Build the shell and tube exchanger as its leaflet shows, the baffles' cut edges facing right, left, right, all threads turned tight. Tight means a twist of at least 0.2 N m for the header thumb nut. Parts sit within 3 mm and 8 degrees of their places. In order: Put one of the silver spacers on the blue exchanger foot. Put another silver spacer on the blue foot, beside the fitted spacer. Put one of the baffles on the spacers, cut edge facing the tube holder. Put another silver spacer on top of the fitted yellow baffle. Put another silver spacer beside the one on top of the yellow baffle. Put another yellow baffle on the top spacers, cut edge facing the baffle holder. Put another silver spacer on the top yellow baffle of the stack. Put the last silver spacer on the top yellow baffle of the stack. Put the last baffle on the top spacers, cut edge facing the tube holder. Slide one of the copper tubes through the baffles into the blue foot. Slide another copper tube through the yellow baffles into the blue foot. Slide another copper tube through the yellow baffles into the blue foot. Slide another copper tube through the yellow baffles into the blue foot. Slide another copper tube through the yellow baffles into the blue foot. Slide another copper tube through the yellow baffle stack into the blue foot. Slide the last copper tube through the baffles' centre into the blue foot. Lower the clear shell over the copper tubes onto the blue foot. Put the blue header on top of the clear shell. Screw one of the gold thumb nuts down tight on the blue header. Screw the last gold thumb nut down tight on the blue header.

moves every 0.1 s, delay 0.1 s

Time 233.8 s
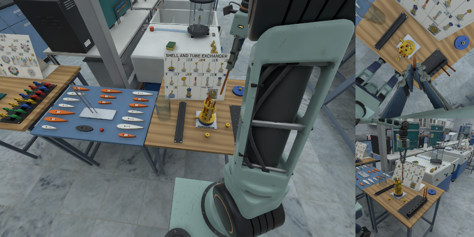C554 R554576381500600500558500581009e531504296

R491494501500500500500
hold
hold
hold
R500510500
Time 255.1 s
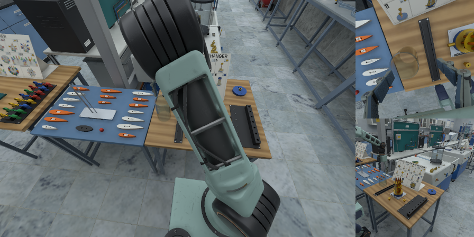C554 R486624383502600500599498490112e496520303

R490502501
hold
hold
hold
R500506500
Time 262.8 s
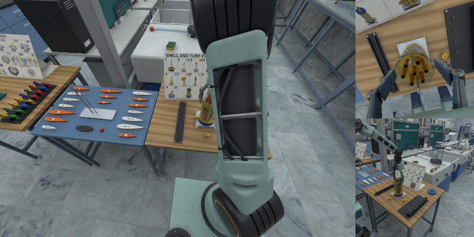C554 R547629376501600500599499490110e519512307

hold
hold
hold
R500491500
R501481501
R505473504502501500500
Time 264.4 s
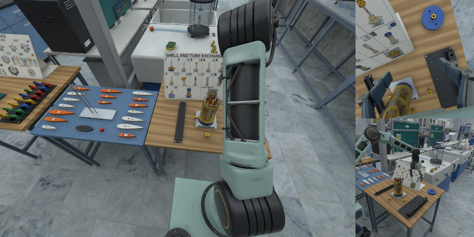C554 R584626412503599516598500482121e538530329

R545514541507503498500
R544513540507503498500
R543515540508503498500
R540524537508503498500
R535533533508503498500
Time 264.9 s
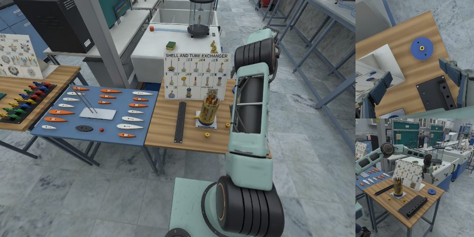C554 R608635434507596526597499477121e558555340

R526540525508503498500
R517543516507502498500
R508535509505502499500
R503524504504501499500
R501513501
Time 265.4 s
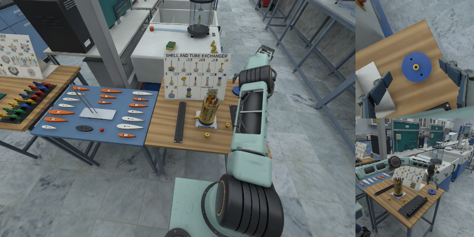C554 R616654441510593535596499473121e565570343

hold
hold
R500506500
R499514500
R500521500
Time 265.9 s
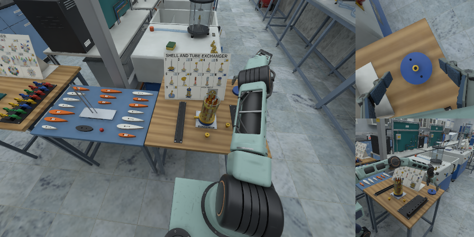C554 R616658441511593536596499473121e565571343

R500525500e500518503
R500522500
R499516501
R500508500
hold
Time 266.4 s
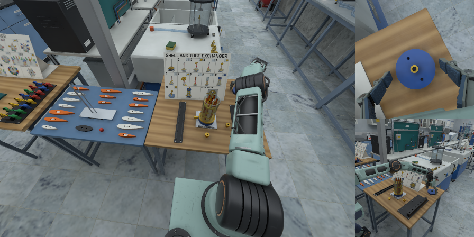C554 R616668441511593536596499473121e565578344

hold
R500499500500500500468
hold
hold
hold
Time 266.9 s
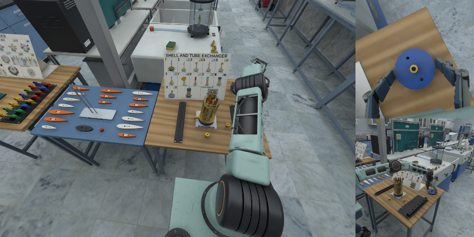C554 R616668441511593536596499473100e565578344

hold
hold
hold
hold
R500492500500498500500
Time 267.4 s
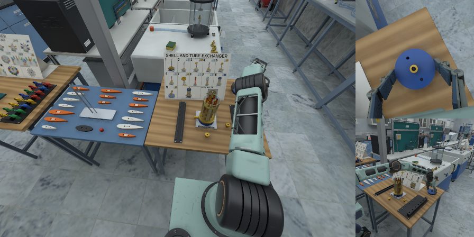C554 R616668441511593536596499473099e565578344

R499481500500494500500
R497468499500484500500
R494461496500475500500
R491460491500471501500
R486462488500470501500
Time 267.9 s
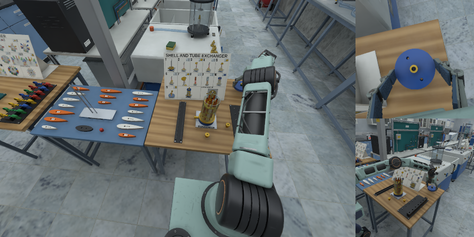C554 R613652439498593537600499507099e569567341

R481466484500469500500
R477469480500469500500
R473473477500470500500
R471476473499470500500e494472492
R468478471499469501500
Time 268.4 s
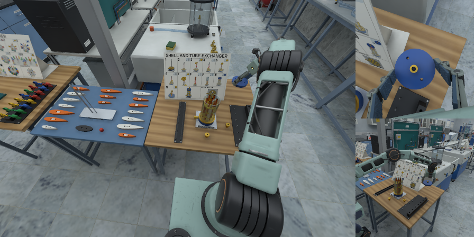C554 R600636428478593530579499561099e569550335

R467478471499469501500
R467479470499469500500
R467478470499469500500
R467479470499469500500
R467479470499469500500
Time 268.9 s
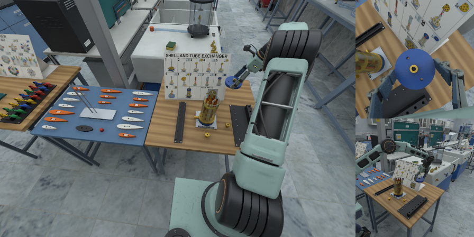C554 R583624411465593512531499595099e565536329

R467479470499469501500
R467478470499470501500
R468479470499470500500
R467479470499469500500e481483491
R468479470499469500500
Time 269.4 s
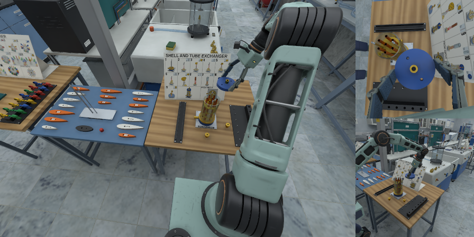C554 R565613395464593491473499596099e557525323

R468479470499469500500
R469481471499470500500
R472486474499470500500
R477498479499470500500
R484510484499471500500
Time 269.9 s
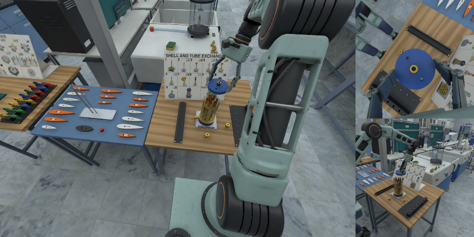C554 R550605380476593472424500565099e549517317

R491517491499476500500
R496518497500483500500
R499512499500491500500
hold
hold
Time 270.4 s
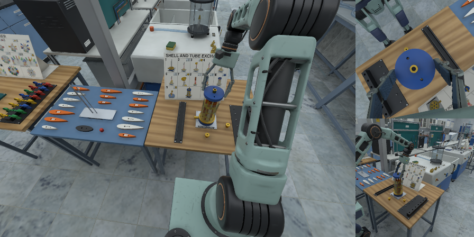C554 R547612377484593466409500542099e547519319

hold
hold
R499501500
R499504499
R499505499
R499505500
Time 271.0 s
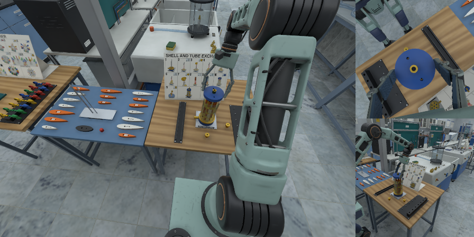C554 R547613377484593466409500542099e547519319

R500504500
R500504500
R500505500
R499507499
R499506499
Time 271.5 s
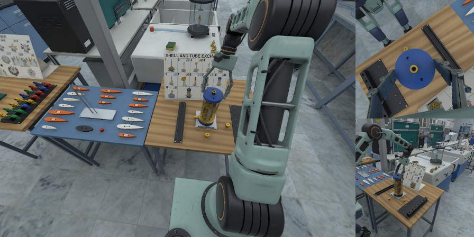C554 R547616377485593466409500542099e547520319

R499505499
R499505499
R499505499
R499507499
R499507499
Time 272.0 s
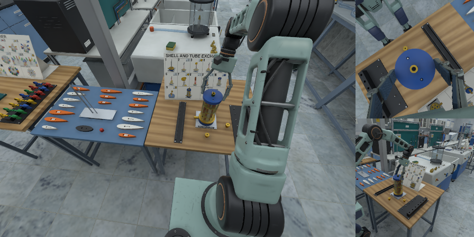C554 R547619377485593466409500542099e547521320

R499505499
R499504499e497502502
R499503499
hold
hold
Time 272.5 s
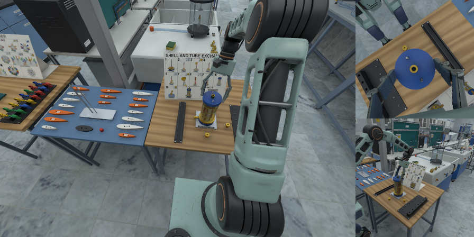C554 R547621377485593466409501542099e546521321

R500499500
hold
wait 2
R500500500500500500517
hold
hold
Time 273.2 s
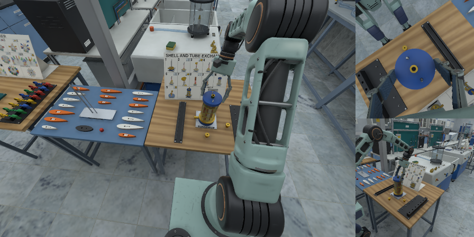C554 R547621377484593466409500542103e546522321

hold
hold
hold
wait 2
R499492499
R499483499
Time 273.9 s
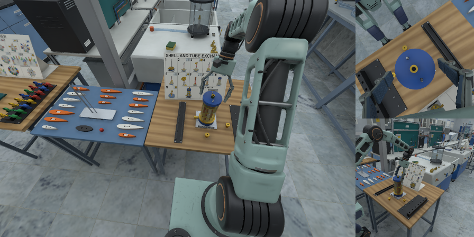C554 R547620377484593466409500542116e546521320

R499471496503502499500
R499466490505503497460
R497474475506503497460
R496491462506503497460
R496511455507504496460
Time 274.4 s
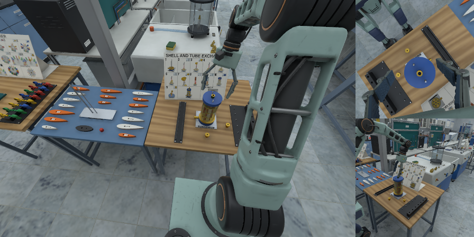C554 R546608367487596475412500547098e544508303

R496526455507504495460
R496538463507504495460
R498546472507505495472
R499551481507505495500
R499553487507504495500
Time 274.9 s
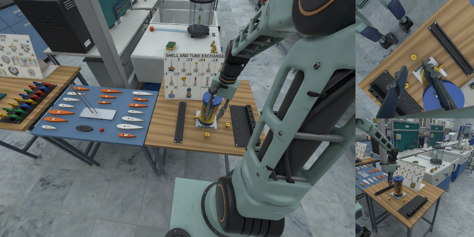C554 R545629349494599491416500554042e542501290

R499550492506503496500
R500543496505503496500e494510522
R500533498504502497500e493509520
R500522499503501498500
R500510500
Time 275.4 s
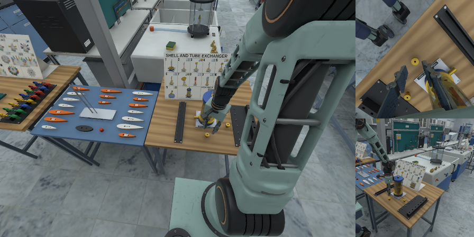C554 R544651346500600499419501558042e539506300

hold
hold
hold
R501506500
R501513500
R500520500
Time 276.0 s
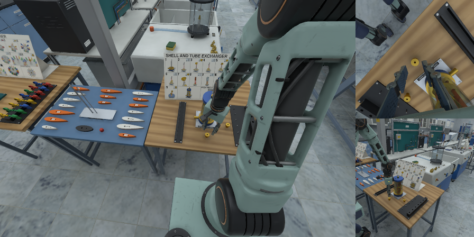C554 R544653346500600500419500558042e540507303

R500524500
R500522500
R500515500
R500508500
hold
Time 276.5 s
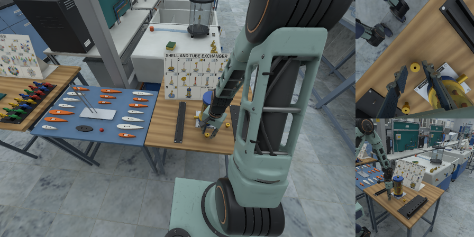C554 R545663346500600499419501558042e540513312

hold
R500500500500500500472
hold
hold
hold
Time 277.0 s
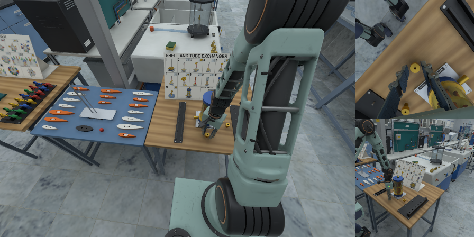C554 R545664346500600500419501558025e540513312

hold
hold
hold
hold
R500490500
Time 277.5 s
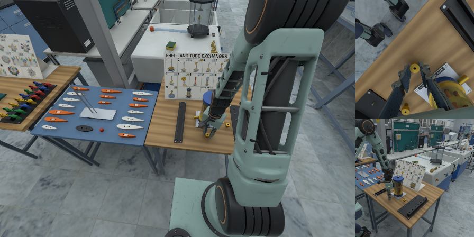C554 R545664346500600500419501558025e540513312

R500478500
R500464501500499500500
R500454502500497500500
R500446505500496500500
R500440508500496500500
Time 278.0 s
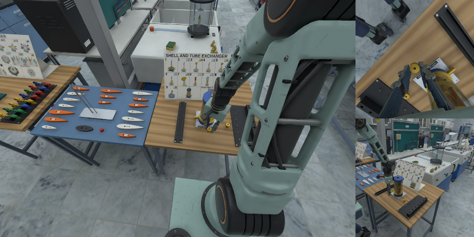C554 R544646347500600500417500556025e540505299

R501439511499497500500
R502441516499497500500
R502443524499496500500
R502448530499496500500
R502459534499496500500
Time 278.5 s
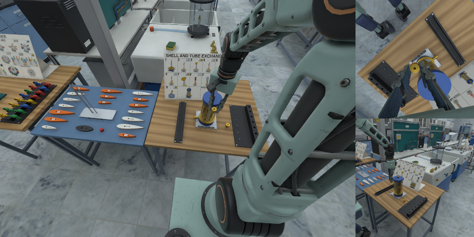C554 R545611358500600500413500549025e540498281

R502473534500497500500e497506518
R502494524500498500500
R501509512500498500500
R501510505
hold
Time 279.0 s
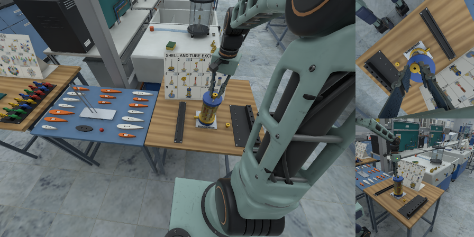C554 R546607368500600499411501546025e540501289

hold
hold
hold
R500502500
R500505500
R500506500
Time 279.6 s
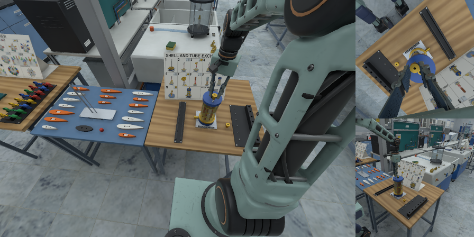C554 R546608368500600499411501546025e540501289

R500505500
R500505500
R500505500
R499505500
R499505500
